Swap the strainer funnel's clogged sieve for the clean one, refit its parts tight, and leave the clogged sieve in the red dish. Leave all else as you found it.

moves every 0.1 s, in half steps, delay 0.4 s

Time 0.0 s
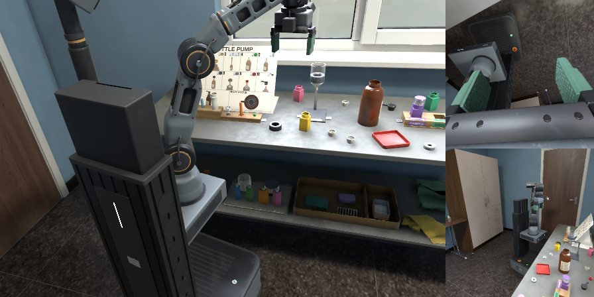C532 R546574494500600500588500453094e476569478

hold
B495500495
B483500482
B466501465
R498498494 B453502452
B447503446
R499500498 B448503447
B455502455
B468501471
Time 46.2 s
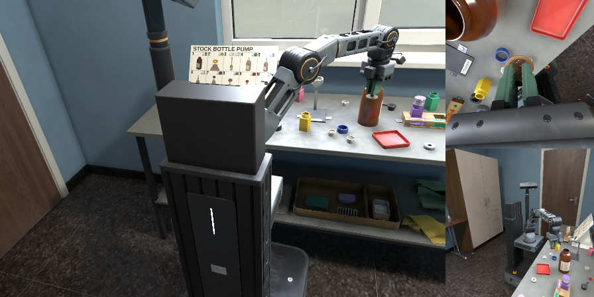C532 R629628525499600500550500413011e552583489

R528578474500516500500
R515564486500512500500
R507546494
R501524498
hold
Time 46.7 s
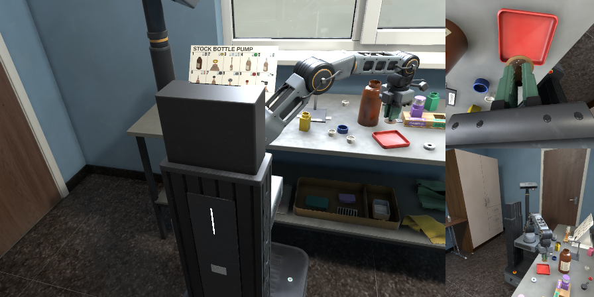C532 R642647512500600500534500406011e562590485

hold
hold
hold
R501510502
R501522502
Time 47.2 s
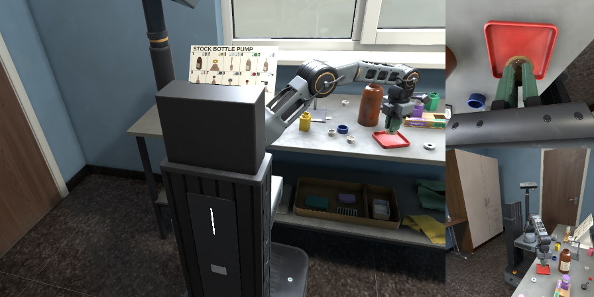C532 R644656511500600500531500405011e564593485

R498534501
R498538501
R500534500
R500524500
R499512498
R500504500500500500523
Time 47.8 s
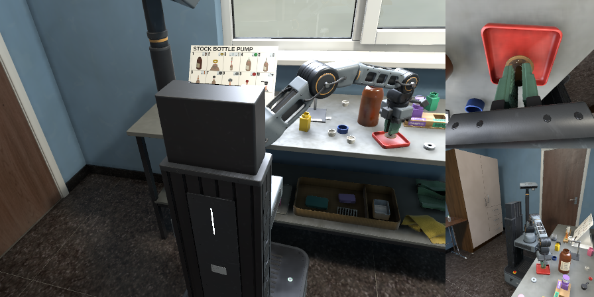C532 R643661511500600500531500405011e565593485

hold
hold
hold
hold
hold
hold
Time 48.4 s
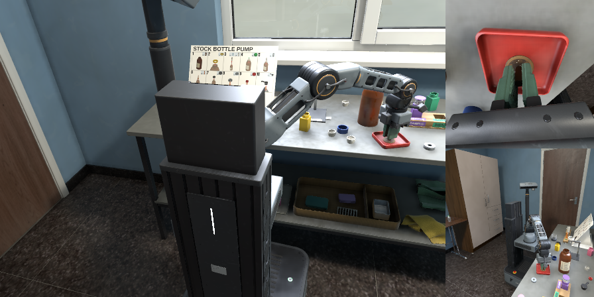C532 R644665511500600500531500405011e565595486

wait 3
R500488500
R500472500
R498444501500496500500
R492422502500490500500
R479406508500484500500
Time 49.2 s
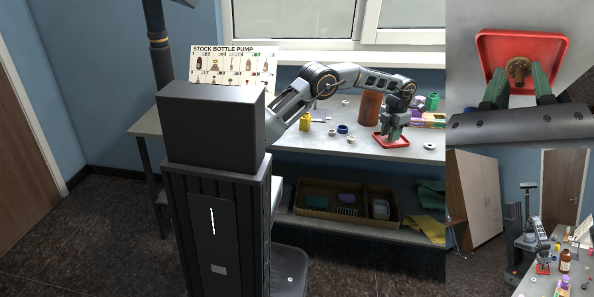C532 R644665511500600500531500405034e565595486

R464400514500480500500
R447402518500478500500
R431412522500478500500
R420422527500478500500
R413432530500476500500
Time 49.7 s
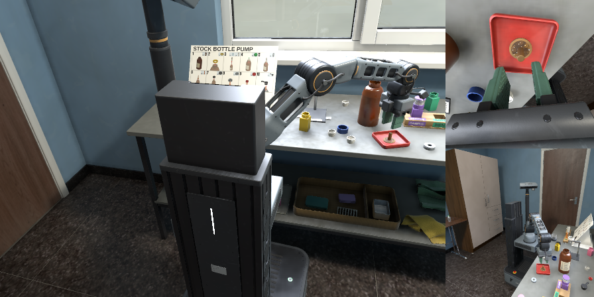C532 R642650511500600500537500407034e562590485

R407442531501476502500
R402450535501478502500
R400456535500478500500
R398462536498478501500
R396468536499478502500
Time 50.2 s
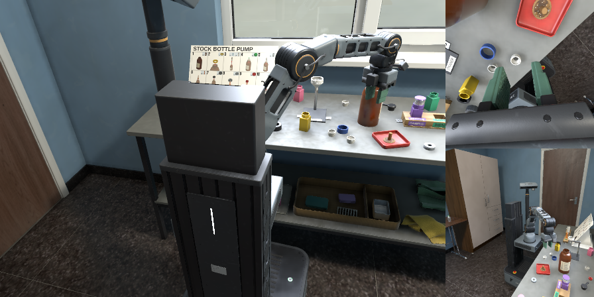C532 R624627518501600500555500416034e546577484

R394472539501478502500
R394476537501478502500
R392480537500478500500
R394484537500478500500
R394486537501478502500
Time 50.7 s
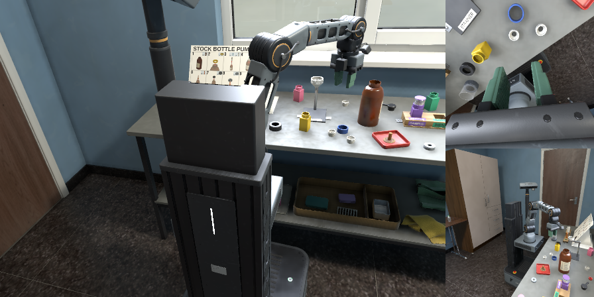C532 R597616528500600500571500430034e527569481

R391488540501478502500
R391492540501478502500
R392494539501478502500
R392498539501478502500
R391500540500478500500
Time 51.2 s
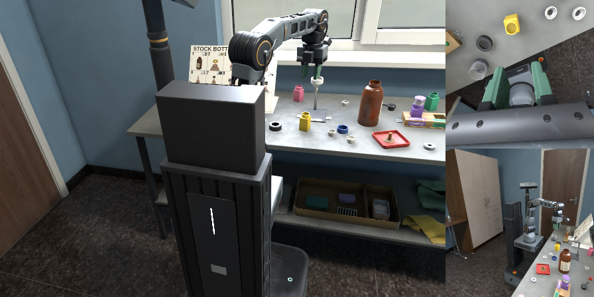C532 R570611538501600500584500445034e514565474

R391502540500478500500
R389502540501476502500
R391506540501476502500
R392508539501478502500
R391512540501478502500
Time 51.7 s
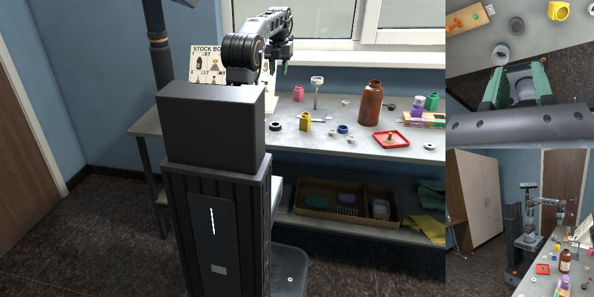C532 R542610548501600500593499463034e508565471

R391514540501478502500
R391516540501478502500
R391518540500478500500
R389520540500478500500
R391524540501478502500
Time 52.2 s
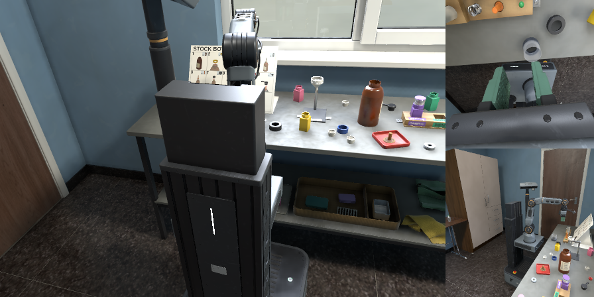C532 R514611559500600500599500483034e507565474

R392526539501478502500
R392530539501478502500
R394532539501478502500
R394538539501478502500
R396542538500478500500
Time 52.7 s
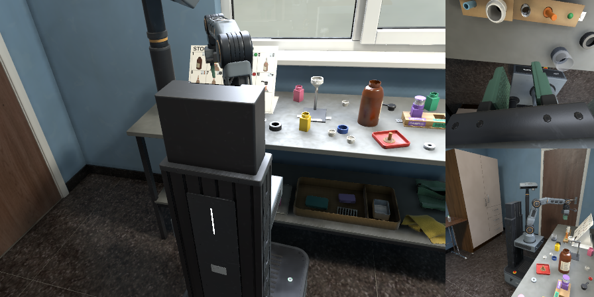C532 R486615569501600499600499503034e503567486

R398546538500478500500
R400552537501478502500
R402560535501476502500
R407566533502478501500
R415576531502478501500
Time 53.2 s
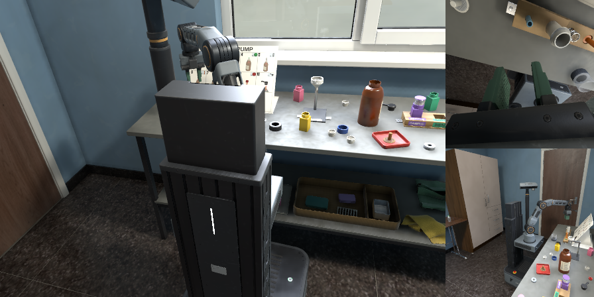C532 R459624579500600499597500524034e492574502

R425584528500478500500
R444588521500480500500
R462584514501482502500
R482566509501488502500
R493542504
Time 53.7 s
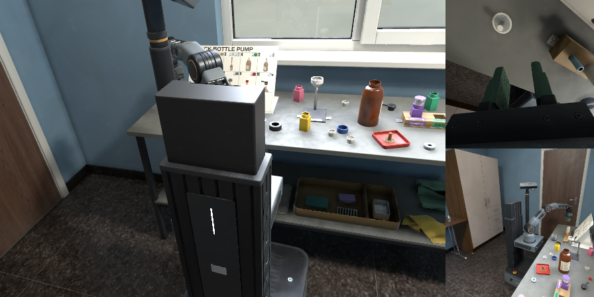C532 R434639588500600500590500543034e478589515

R498520501
hold
hold
hold
R502504506
